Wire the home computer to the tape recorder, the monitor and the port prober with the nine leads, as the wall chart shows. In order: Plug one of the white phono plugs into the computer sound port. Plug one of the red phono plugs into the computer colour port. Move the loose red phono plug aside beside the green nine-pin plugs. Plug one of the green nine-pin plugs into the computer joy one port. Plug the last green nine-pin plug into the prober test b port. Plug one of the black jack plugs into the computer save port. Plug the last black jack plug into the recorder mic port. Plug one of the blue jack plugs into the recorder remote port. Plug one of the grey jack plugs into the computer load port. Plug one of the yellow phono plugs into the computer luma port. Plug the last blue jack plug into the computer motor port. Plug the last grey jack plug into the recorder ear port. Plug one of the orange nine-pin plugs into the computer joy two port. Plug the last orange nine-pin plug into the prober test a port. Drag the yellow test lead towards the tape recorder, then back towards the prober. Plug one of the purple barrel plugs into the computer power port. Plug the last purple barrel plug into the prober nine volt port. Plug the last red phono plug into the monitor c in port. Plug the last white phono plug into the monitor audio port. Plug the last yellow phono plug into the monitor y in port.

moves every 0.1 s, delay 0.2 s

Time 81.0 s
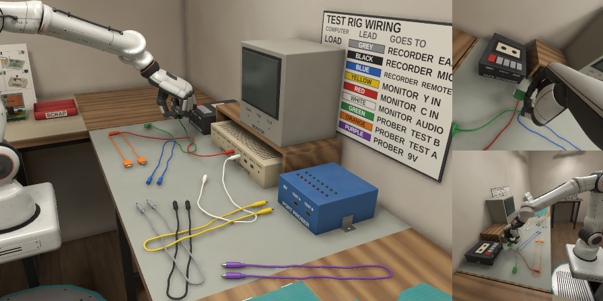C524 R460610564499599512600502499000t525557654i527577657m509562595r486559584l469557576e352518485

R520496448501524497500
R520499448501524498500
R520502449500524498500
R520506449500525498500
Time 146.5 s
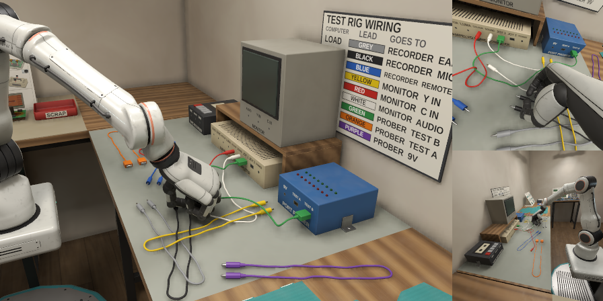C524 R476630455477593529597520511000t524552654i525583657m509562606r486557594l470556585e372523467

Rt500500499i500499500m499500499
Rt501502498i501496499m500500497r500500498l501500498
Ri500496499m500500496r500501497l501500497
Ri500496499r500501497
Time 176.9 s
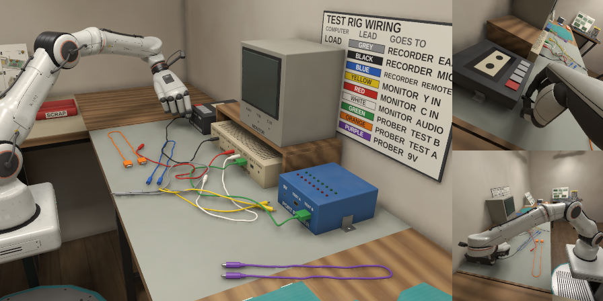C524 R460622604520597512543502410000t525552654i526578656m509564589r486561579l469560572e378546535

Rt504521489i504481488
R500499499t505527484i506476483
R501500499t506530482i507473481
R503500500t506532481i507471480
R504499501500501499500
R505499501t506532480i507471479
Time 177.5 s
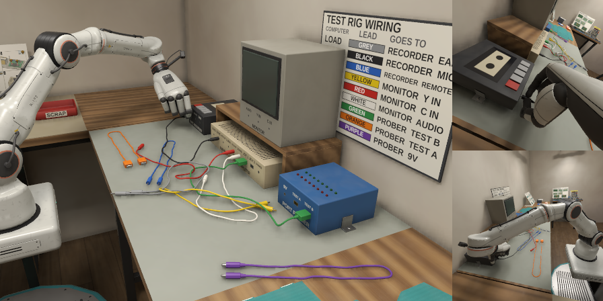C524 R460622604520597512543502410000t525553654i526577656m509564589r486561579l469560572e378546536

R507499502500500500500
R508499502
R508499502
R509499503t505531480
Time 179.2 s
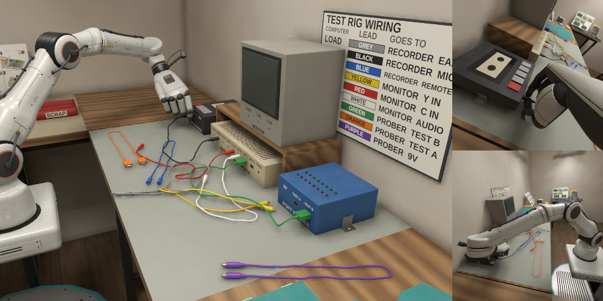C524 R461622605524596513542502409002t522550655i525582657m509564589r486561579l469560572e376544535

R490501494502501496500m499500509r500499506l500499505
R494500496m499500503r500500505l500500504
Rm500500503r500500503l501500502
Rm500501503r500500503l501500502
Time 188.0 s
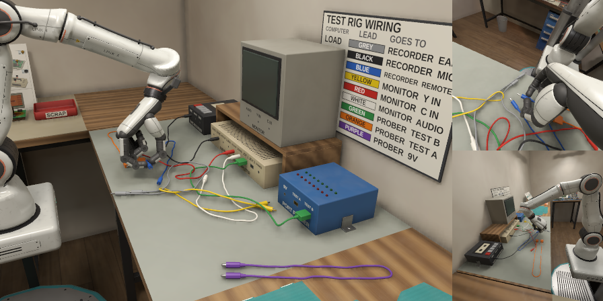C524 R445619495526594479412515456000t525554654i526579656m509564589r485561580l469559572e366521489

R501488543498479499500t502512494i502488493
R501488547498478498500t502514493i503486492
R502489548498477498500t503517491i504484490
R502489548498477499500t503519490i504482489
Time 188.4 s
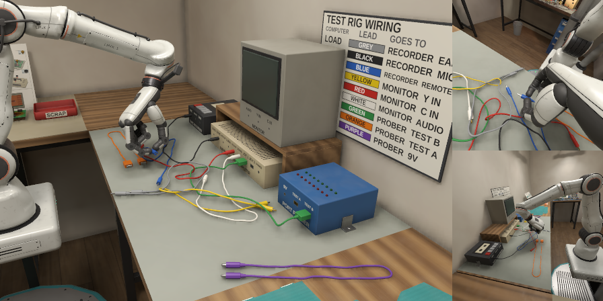C524 R446614511532593484426514434000t525554654i526579656m509564589r485561580l469559572e365521493

R502491548498477499500t503521488i499479486
R501494547498477498500t506522487
R502497547498477498500i503479486
R503499549498476498500
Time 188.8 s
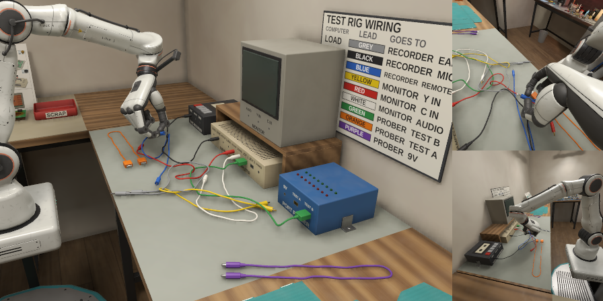C524 R448610530537592491449512415000t523554654i528579656m509564589r485561580l469559572e365522498

R502502548498476499500
R502504548498477499500
R503507547498477498500
R504510547499476498500
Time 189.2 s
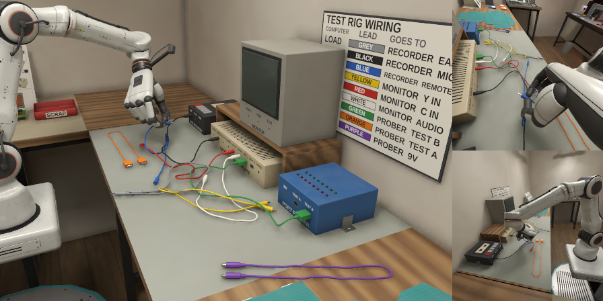C524 R449610555540592501486508401000t524554654i526579656m509564589r485561580l469559572e365525507

R505511546499476498500
R507511545499477498500
R510512540499478499500
R514512533499481499500
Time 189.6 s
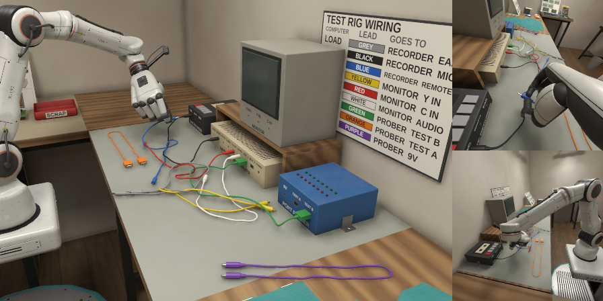C524 R451615576540591511521503402000t524554654i526579656m509564589r485561580l469559572e365528515

R517510523500487499500
R517509514501493499500
R515506507
R512505503501499500500
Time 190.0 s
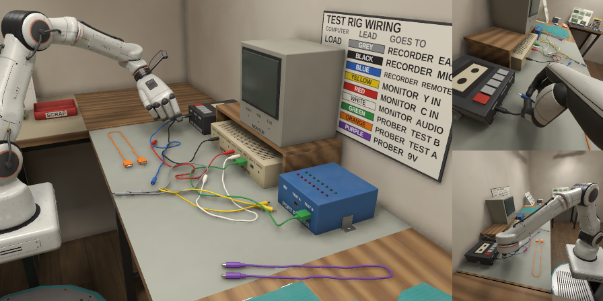C524 R456620590537591517542500409000t524554654i526579656m509564589r485561580l469559572e367531520

R507502501t506521489i505480487
Rt505516492i503484490m500500498r500501498l500501499
R500498498501500499500t503514493i503486492m500501497r500501497l500501498
Rt502511495i502489495r500501498
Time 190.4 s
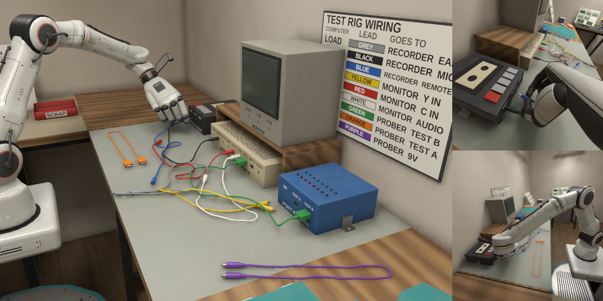C524 R461622592536591519544501410000t524554654i526579656m509564589r485561579l469560572e370533522

Rm500500501l501500500
Rr500500501l501499501
hold
hold
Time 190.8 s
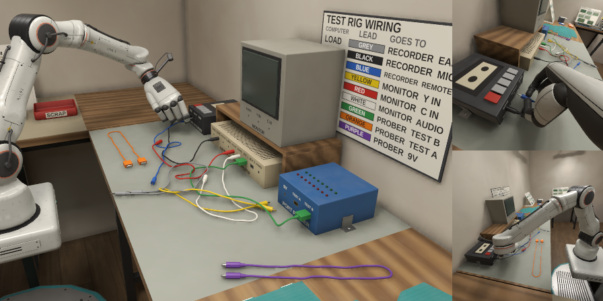C524 R461622592537591520544501410000t524554654i526579657m509565587r486562577l468561570e370533522

hold
R499498498
hold
hold
hold
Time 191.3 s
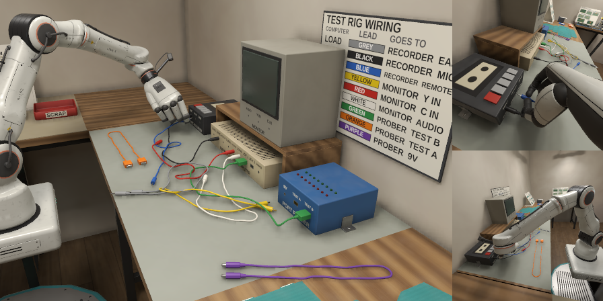C524 R461622592537591520544501410000t524554654i526579657m509565588r486561579l468560571e370532522

R501499500498500504500
R502498500497501508500
R503498500497501508500t503513494i503487493r500500501l501500501
R503499499497501507500
R503499500t502513494i502488493
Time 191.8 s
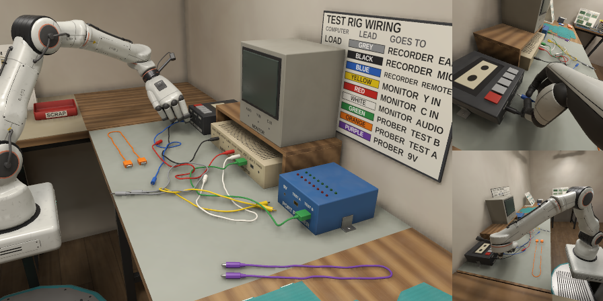C524 R461622592530594516544502410000t524554654i526579657m509565588r486561579l468560571e372535524

R503499500t502512495i501489494
hold
hold
hold
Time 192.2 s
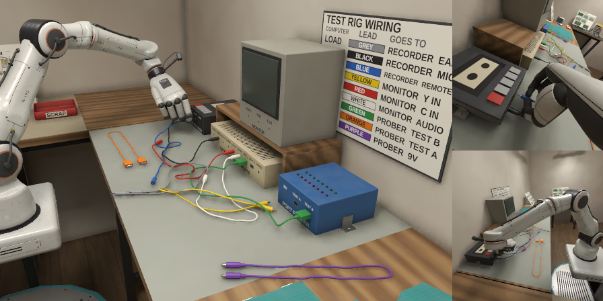C524 R462622593526596514543502410000t524554655i527579657m509565588r486561580l469560572e374536525

hold
hold
R500498500
hold
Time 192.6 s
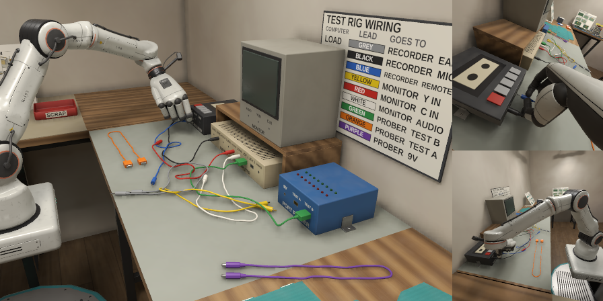C524 R462622592526595514543502410000t524554655i527579657m509565588r486561580l469560572e374536525

R501498500
R502498500
R503499500
R504499501
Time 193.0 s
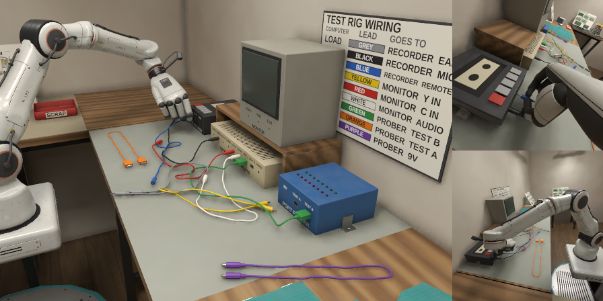C524 R463621593526595514543502410000t524554655i527579657m509565588r486561580l469560572e374537526

R505499501t503514493i502486492m500499501
R505498501t504517491i503484490
Rt505519490i504482489
R503498500t505521488i503479486
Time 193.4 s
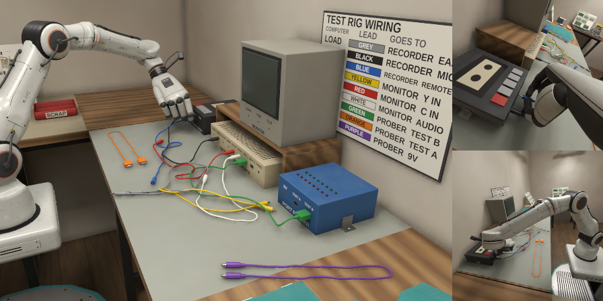C524 R463622594526596514543502410000t523555654i528579657m509564589r486561580l469560572e375538527

Rt506524486i502477485
Ri505476484
Rt507525485
hold
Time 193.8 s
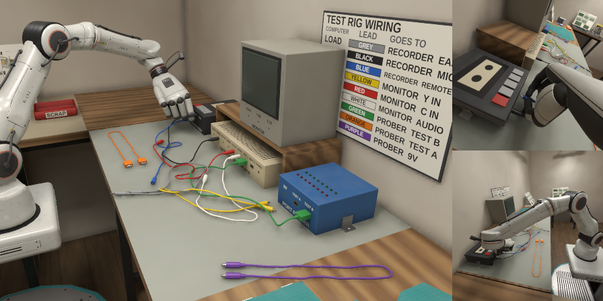C524 R464622594526596514543502410000t522555654i526579657m509564589r486561580l469560572e375538527

R501498499
R497498497
R493499495
R495499497501500499500t506523487i504478486r499500499
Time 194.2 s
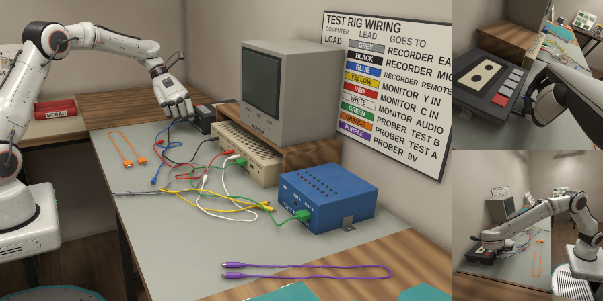C524 R464622594526595514543502410000t523555654i527579657m509564589r486561580l469560572e375537526

R501499500502499498500t505519490i503482489m500501498r499501498l500500499
R501500499501499497500t505515492i502486492m500501497r499501497l500501498
R499500498501499497500t505511494i502489494m500501498r500501498
Rm500500501r500501500l501500500
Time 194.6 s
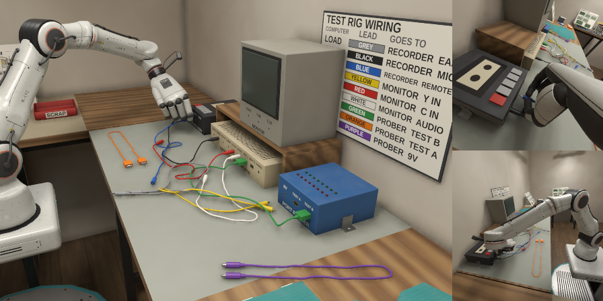C524 R463622593528595516544502410000t523554655i526579657m509564588r485562578l468560571e374536525

R501499499t504512494r500500501l501499501
hold
hold
hold
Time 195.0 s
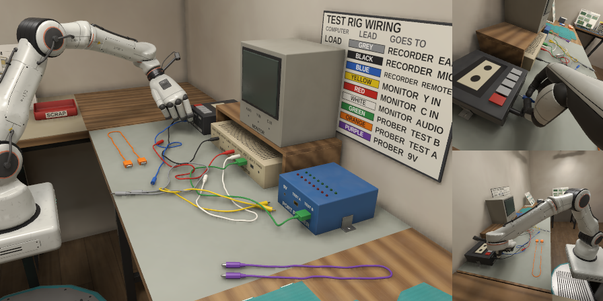C524 R463622593530594517545502410000t524554655i526579657m509565588r486562578l468560571e373535525

hold
R500499500
hold
R501499500
R502499500
R503499500
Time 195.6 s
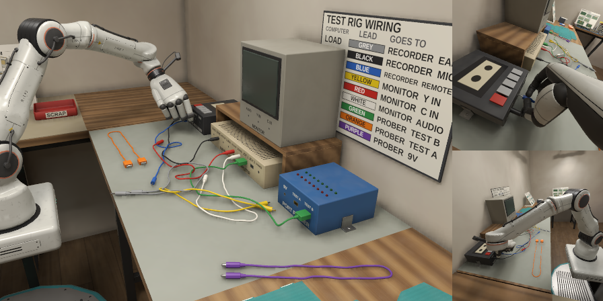C524 R464622594530594517544502410000t524554655i526579657m509565588r486562578l468560571e373536525

R504499500
R504499501t503515492i502486492m500499501r500500501l501500501
R504499501t503517491i503484491
Rt504520489i504482489
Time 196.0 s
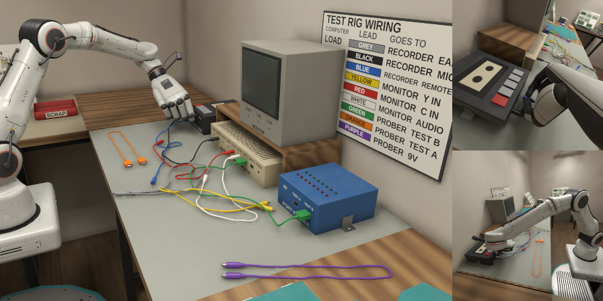C524 R465622594530594517544502410000t524554655i526579657m509565588r486562578l468560571e374536525

Rt505522488i504480487
Rt506524486i505477485
Rt506525485i505476484
hold
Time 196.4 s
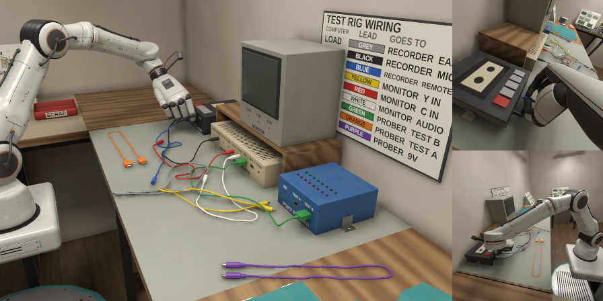C524 R465622594530594517545502410000t524555655i527579657m509564589r486562580l469560572e374537526

hold
hold
hold
hold
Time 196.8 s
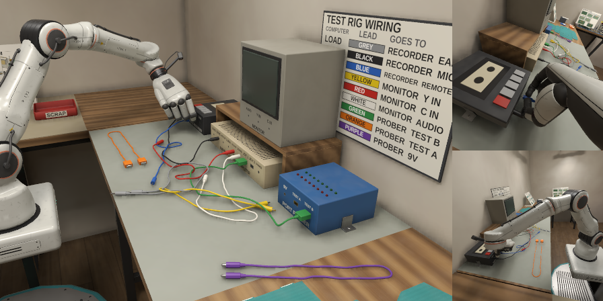C524 R466622594529594517545502411000t523555655i526579657m509564589r486562580l469560572e374537526

Rt504515491i503485491
Rt501503499i501497499
Rt500499500i500501500
Rt500498500i499501500
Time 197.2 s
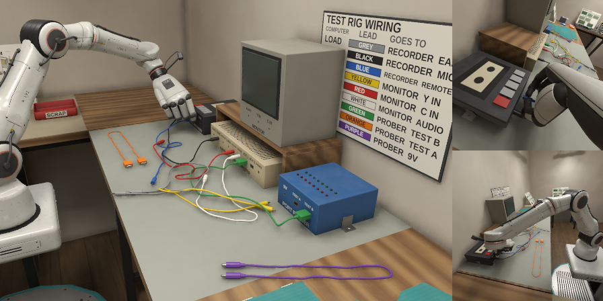C524 R466622594529594517545502411000t524555655i527579657m509564589r486562580l469560572e374537526

Rt500497500i499502500
Rt500497500i499502500
Rt500494500i499504499
hold
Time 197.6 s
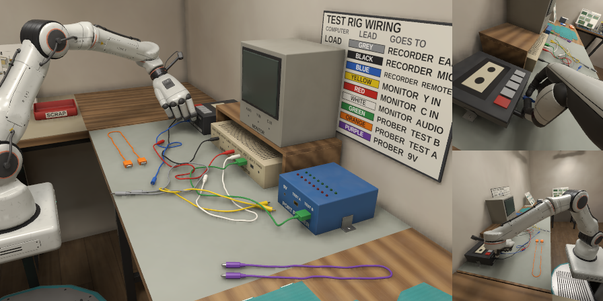C524 R466622594530594517545502411000t523553654i526582658m509564589r486562580l469560572e374537526

Rt500495501i500502500
hold
R498500498
R494500497500501500500
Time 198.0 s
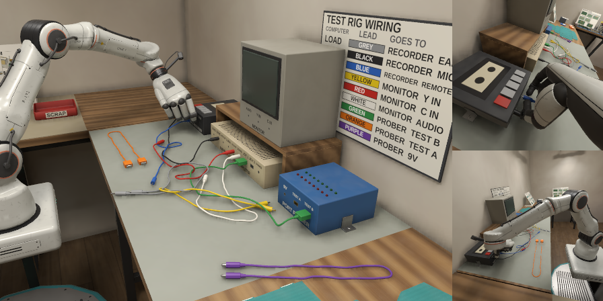C524 R466622594530594517545502411005t523549654i525585657m509564589r486562580l469560572e374537526

R491500496500502500500t500498501
R490500495500502500500
R490500494500502500500t500501500r501500500l499500500
R490500494500502500500
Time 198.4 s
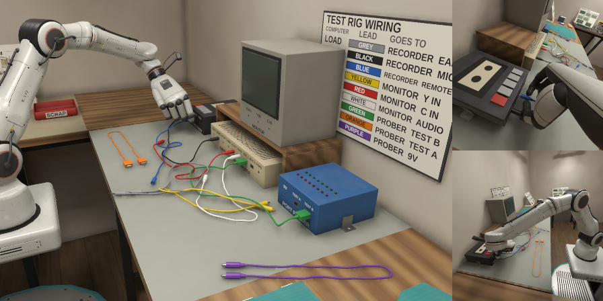C524 R463622593530594517543502410007t524546655i526585657m509564589r486562580l469560572e373536525

R492500495t500502499m500499506r500497504l501498504
Ri500499499m500499508r499498504l501499505
R499499498m500500508r499497509l501498505
Rt501501500m500500508l502497505
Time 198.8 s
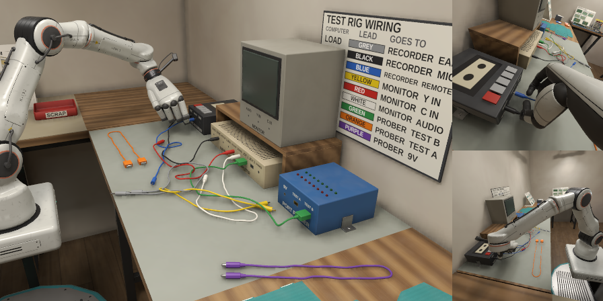C524 R460623592530594516541502409005t524548655i526585657m509563593r486560582l468558574e372534524

Rm500499507r500500505l502497505
Rm500499505r500500503l501499506
Rm500500503r500500503l500500503
Rt500504500i500496500r500499503l500500502
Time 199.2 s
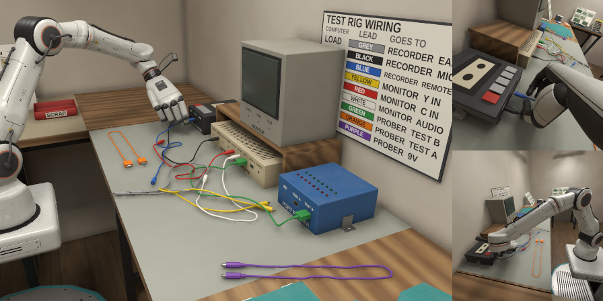C524 R460623592530594516541502409003t524549655i526585657m509561603r486558591l470555582e372534524

R500500498t500505500i500495500
R501500498i501495500
Rt500504500i501495500
Ri501495500
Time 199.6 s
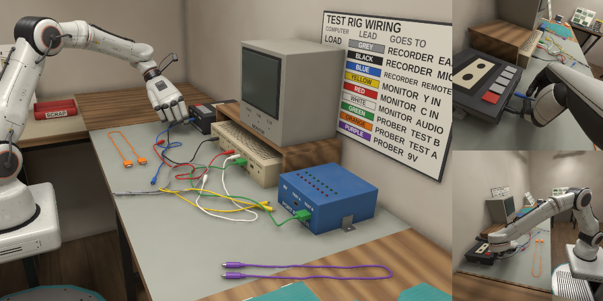C524 R460623591530594516541502409000t524553655i526580657m509562605r486557593l470555584e372534524

Rt500504500i500495500
R500499499t500502499i500498499
R502498501t501505497i501495497m500500499r500500498l501501499
R504497503m500500497r500501497l501501498
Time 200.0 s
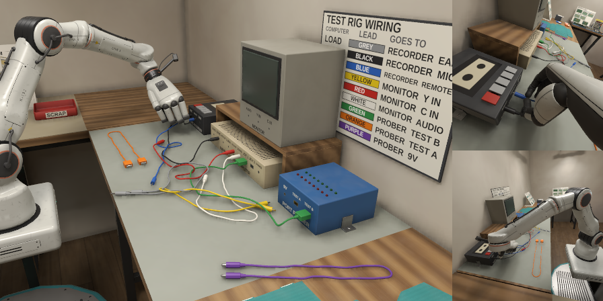C524 R460623591530594516541502409000t524555656i526577658m509562605r486557594l470555584e372534524

R505497503l500501497
R506498503500500500500m500500498r500500498
R507498503t501504498m500500498
R509498503t501505498i501494498r500500498l501500499
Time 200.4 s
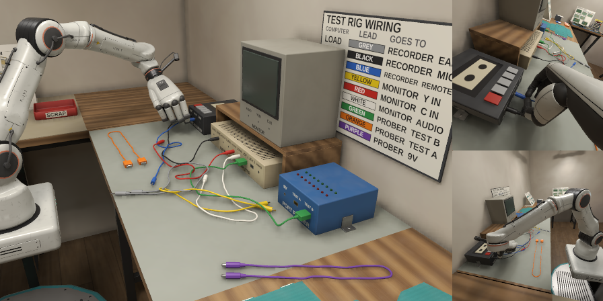C524 R461623592530594515540502409000t524556654i527576657m509562602r486558590l470556581e373536525

R511498504
R509499504t501506498i501493497m499500498r500501498l500500499
R511499505
R512499505t502507497i502491496m500500498l500500499
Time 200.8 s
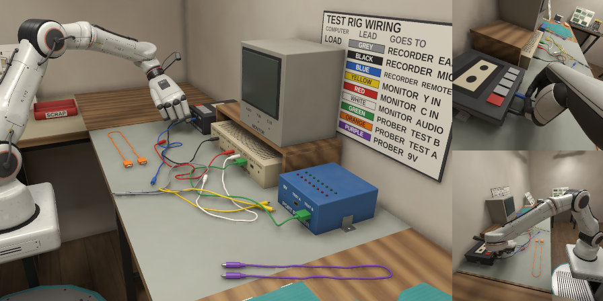C524 R462622593530594515540502408000t524556654i526577657m509562600r486558589l470556580e374536526

hold
Rt502508496i502490495m500500498r500500498l501501498
hold
Rt502509496i502489495
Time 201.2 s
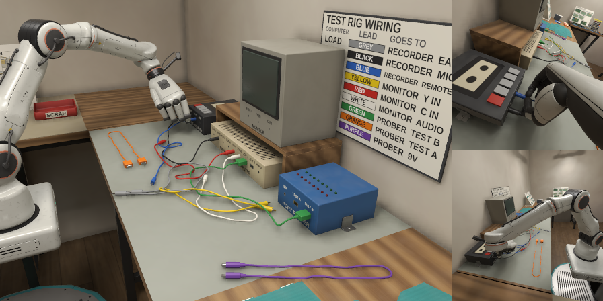C524 R462622593530594515540502408000t524557654i526577657m509562598r486558587l470557579e374537526

hold
R513499505t502510495i502488494m500500499r499501499l500500499
R511499504t502509495
R508499503t501504497i501494496m500500502r500500502l501499502
R504499501t501496500i500503499m500498505r500497505l500499502
R501498499t500492501i499507500m500498506r500497505l500499502
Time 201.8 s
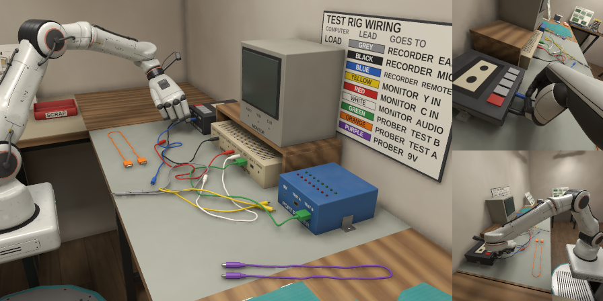C524 R462622593530594515540502408000t524557654i526577657m509562597r486559586l470557578e374536526

R499498498t500492501m500499505r500499504l500500502
R497499498i499505501r500500503l501500502
Ri500501500m500501502r500501502l501500502
Rm499501502r500501502l500500502
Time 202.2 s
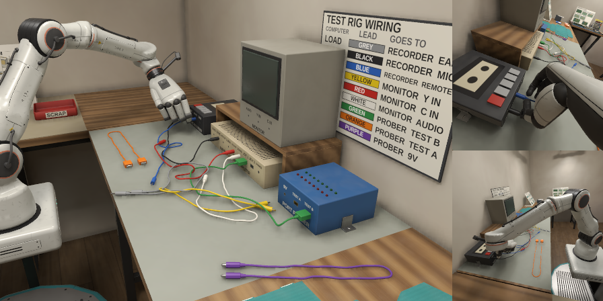C524 R462622593530594516541502409002t524549654i525584657m509560604r486556592l469556581e373536525

Rm499501502l500500502
Rt500501500l501500502
hold
R499496498t501498500i500501499m500501500
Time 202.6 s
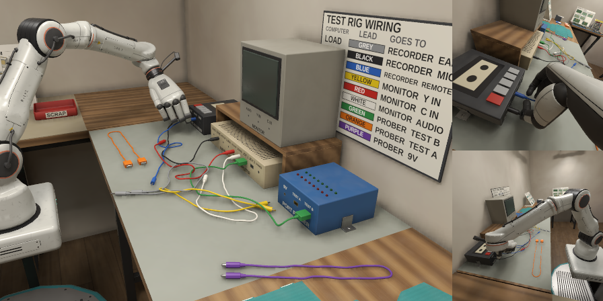C524 R461622593530594516541502409003t524549654i525585657m508561605r486557594l470556584e373536525

R496488497t500498500
R490481495499498502500
R482479492497493507500l500499501
R475481490495487512500
R471485490494482515500
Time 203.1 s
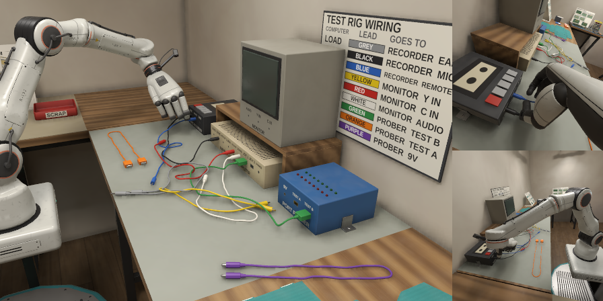C524 R458617592527595515543502410005t524547654i526586656m509562605r486557594l470556584e370532521

R468489490493478518500
R467491491493476519500
R467494491493476519500
R467495490493476519500
